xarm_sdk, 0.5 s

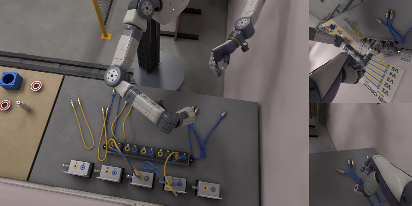R 515 -430 111, -5 10 -99, 34 94 8, 11, tips 18 29 106, 18 65 108, 6 44 74, -10 40 66, -22 39 60. L 539 -250 332, 54 -84 3, 72 48 51, 0, tips 14 -46 122, 22 -51 126, 4 -49 125, -13 -51 122, -28 -53 109. Base. Camera 658 -797 1184, -26 29 -92, 76 65 -1
right.set_servo_cartesian([514.7, -429.9, 110.5, 175.6, -4.7, 160.3])
right.set_gripper_position(94)
right.move_thumb(17.6, 28.7, 106.0)
right.move_index(17.9, 65.1, 107.6)
right.move_middle(6.5, 43.6, 74.5)
right.move_ring(-10.0, 40.2, 66.0)
right.move_little(-21.5, 39.2, 59.6)
left.set_servo_cartesian([539.1, -250.0, 331.8, 86.1, 59.6, 29.1])
left.set_gripper_position(0)
left.move_thumb(14.3, -46.2, 122.3)
left.move_index(22.1, -51.0, 125.8)
left.move_middle(3.7, -48.7, 124.5)
left.move_ring(-12.5, -51.0, 121.9)
left.move_little(-27.6, -53.1, 109.2)
base.move(0.0, 0.0, 0.0)

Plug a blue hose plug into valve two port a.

right.set_servo_cartesian([502.2, -396.8, 41.6, 177.7, -19.3, 164.1])
right.move_thumb(17.6, 28.6, 106.0)
right.move_index(17.9, 65.3, 107.7)
right.move_middle(6.5, 43.6, 74.6)
right.move_ring(-9.9, 40.2, 66.6)
right.move_little(-21.3, 39.1, 60.3)
left.set_servo_cartesian([539.1, -249.7, 331.8, 86.0, 59.6, 29.0])
left.set_gripper_position(5)
left.move_thumb(18.7, -67.9, 111.5)
left.move_index(19.3, -34.7, 118.6)
left.move_middle(4.9, -43.6, 121.8)
left.move_ring(-12.5, -51.9, 121.9)
left.move_little(-27.5, -53.1, 109.2)
base.move(-0.1, 0.0, 0.0)
